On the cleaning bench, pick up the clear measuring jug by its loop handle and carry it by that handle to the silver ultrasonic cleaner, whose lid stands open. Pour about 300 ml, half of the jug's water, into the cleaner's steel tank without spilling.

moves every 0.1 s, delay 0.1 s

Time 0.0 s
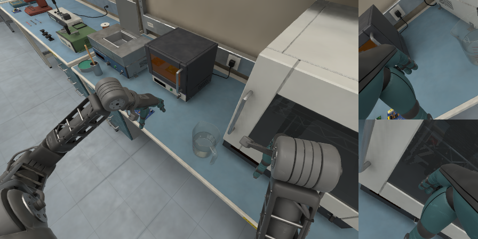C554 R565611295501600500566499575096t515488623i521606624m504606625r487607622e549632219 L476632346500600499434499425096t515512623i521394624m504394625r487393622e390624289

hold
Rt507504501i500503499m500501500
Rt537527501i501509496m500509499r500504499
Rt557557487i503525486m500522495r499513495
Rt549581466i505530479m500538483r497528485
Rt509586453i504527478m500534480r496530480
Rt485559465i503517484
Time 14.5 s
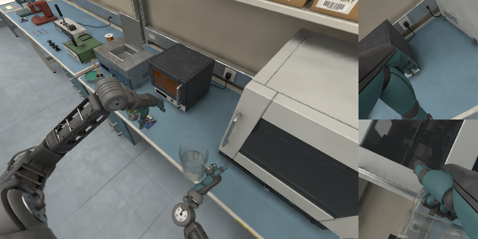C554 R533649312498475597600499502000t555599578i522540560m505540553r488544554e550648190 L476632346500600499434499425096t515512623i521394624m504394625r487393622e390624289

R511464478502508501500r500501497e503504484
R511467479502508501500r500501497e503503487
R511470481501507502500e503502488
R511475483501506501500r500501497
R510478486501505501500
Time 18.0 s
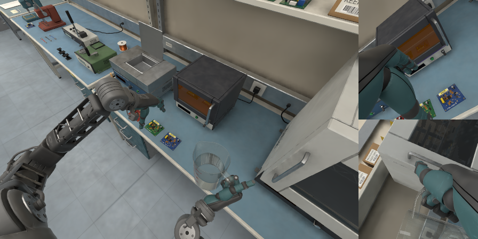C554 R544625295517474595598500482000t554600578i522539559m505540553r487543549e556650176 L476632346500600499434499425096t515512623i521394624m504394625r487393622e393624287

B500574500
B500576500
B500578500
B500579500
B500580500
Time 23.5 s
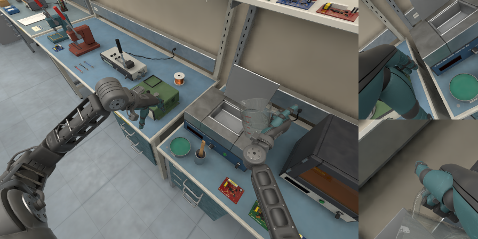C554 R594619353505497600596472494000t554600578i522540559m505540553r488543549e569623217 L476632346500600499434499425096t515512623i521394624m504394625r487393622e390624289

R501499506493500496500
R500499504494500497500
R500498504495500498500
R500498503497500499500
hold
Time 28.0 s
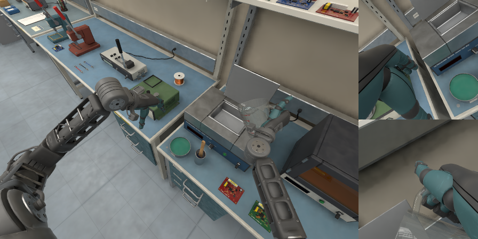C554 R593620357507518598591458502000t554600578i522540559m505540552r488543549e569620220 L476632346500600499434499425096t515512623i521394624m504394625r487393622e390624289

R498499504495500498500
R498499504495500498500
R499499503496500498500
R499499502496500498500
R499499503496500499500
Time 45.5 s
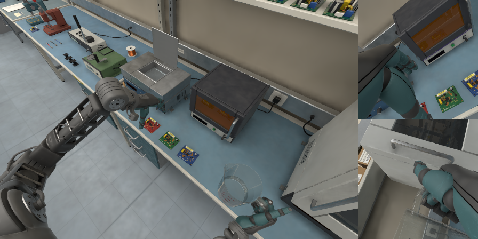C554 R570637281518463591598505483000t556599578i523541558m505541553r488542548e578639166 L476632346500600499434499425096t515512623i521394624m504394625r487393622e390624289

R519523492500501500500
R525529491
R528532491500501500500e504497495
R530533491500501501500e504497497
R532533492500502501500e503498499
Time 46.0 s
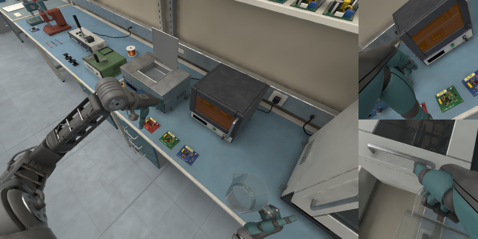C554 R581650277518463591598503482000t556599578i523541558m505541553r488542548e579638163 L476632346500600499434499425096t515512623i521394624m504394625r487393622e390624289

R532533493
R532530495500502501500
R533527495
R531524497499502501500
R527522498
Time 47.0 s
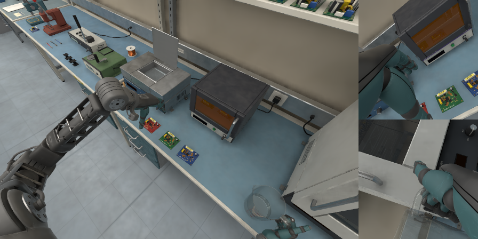C554 R605675273521464591598503479000t556599578i523541558m505541553r488542548e578639167 L476632346500600499434499425096t515512623i521394624m504394625r487393622e390624289

R501503501e501499504
R500501500
R501501500
R501502500
hold
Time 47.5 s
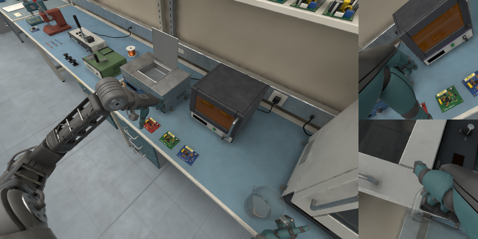C554 R606677273521464591598503479000t556599578i523541558m505541553r488542548e577640169 L476632346500600499434499425096t515512623i521394624m504394625r487393622e390624289

R500501501
hold
hold
hold
Rt502500500
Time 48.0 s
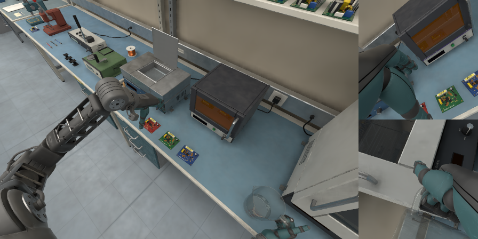C554 R606677273521464591598503479000t556599578i523541558m505541553r488542548e577640169 L476632346500600499434499425096t515512623i521394624m504394625r487393622e390624289

Rt505498501
Rt507497501
Rt506497501
hold
R500501499500500499500i500500501m500500501r500500501
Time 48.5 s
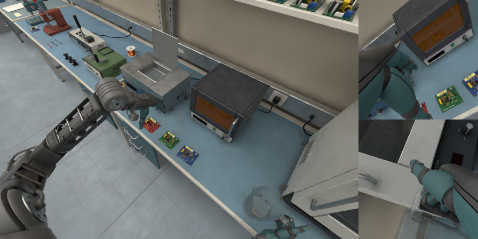C554 R606677273521464591598503478000t564596579i523541558m505541553r488542548e577640169 L476632346500600499434499425096t515512623i521394624m504394625r487393622e390624289

Ri499504521m500501523r501498521
Ri500524541m500518547r501512545
R500500500i501539540m500539551r499534552
Ri501531521r499534534
Ri501516507r499521511
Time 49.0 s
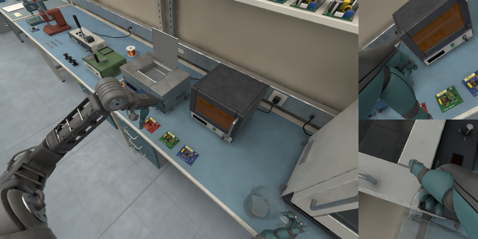C554 R606677273521464591598502478000t564596579i523573603m505572608r488567603e577640169 L476632346500600499434499425096t515512623i521394624m504394625r487393622e390624289

Ri500507502m500512503r499511503
Rm500507501
hold
hold
hold
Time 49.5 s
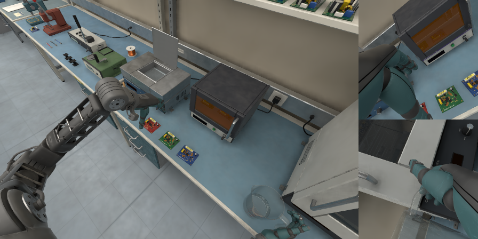C554 R606677273521464591598502478000t564596579i523580605m505584611r487578606e577640170 L476632346500600499434499425096t515512623i521394624m504394625r487393622e390624289

hold
R500500499
hold
hold
hold
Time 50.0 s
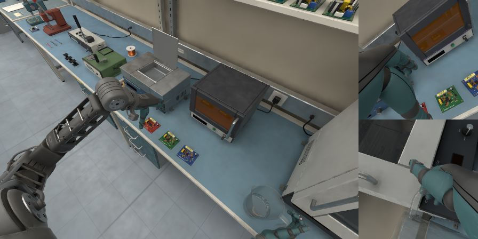C554 R606677273521464591598502478000t564596579i523580605m505584611r487578606e577640169 L476632346500600499434499425096t515512623i521394624m504394625r487393622e390624289

R500500499
R500500498
R500500495
R501500491
R505500484
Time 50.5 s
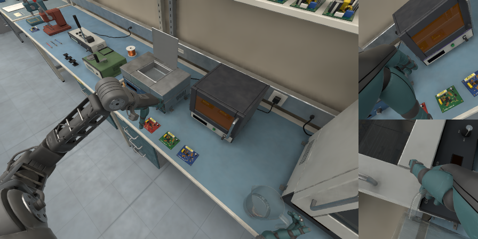C554 R606677272521464591598503479000t564596579i523580605m505584611r487578606e577640169 L476632347500600499434499425096t515512623i521394624m504394625r487393622e390624289

R508500477
R509500471
R509499466
R507496462e511488472
R504494459e511485469
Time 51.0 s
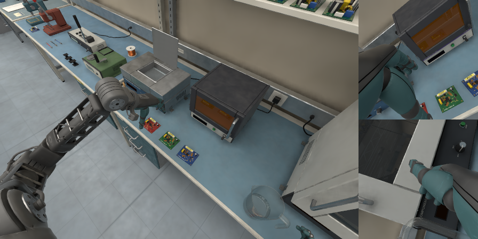C554 R610677259521464591598503478000t564596579i523580605m505584611r487578606e580637159 L476632347500600499434499425096t515512623i521394624m504394625r487393622e390624289

R500490459e510484468
R498488459e509483467
R496484463501500500500e509481469
R495482467e508481473
R494482475
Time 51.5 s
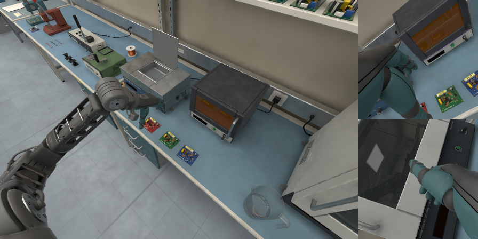C554 R609670237521464591598503478000t564596579i523580605m505584611r487578606e586626140 L476632346500600499434499425096t515512623i521394624m504394625r487393622e390624289

R495486482
R497491490
R499496495
R499499499
hold
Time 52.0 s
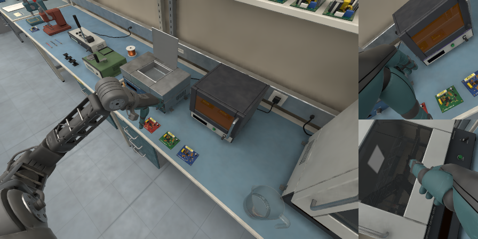C554 R608666232521463591598503478000t564596579i523580605m505584611r487578606e588623135 L476632346500600499434499425096t515512623i521394624m504394625r487393622e390624289

hold
hold
hold
hold
hold
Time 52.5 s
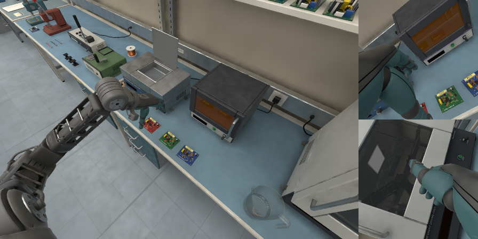C554 R607666232521463591598503478000t564596579i523580605m505584611r487578606e588623135 L476632346500600499434499425096t515512623i521394624m504394625r487393622e390624289

hold
hold
hold
hold
hold
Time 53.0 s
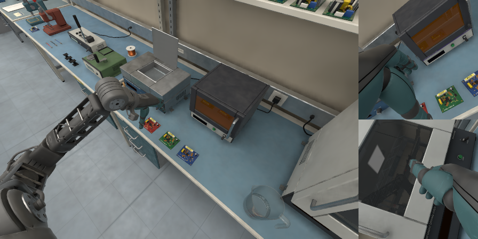C554 R607666232521463591598503478000t564596579i523580605m505584611r487578606e588623135 L476632346500600499434499425096t515512623i521394624m504394625r487393622e390624289

hold
hold
hold
hold
hold
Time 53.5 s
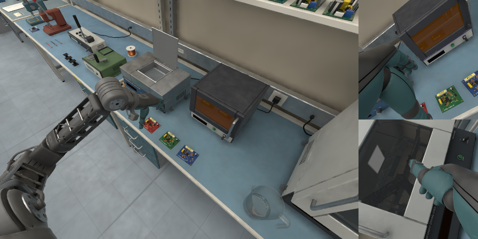C554 R607666232521463591598503478000t564596579i523580605m505584611r487578606e588623135 L476632346500600499434499425096t515512623i521394624m504394625r487393622e390624289

done
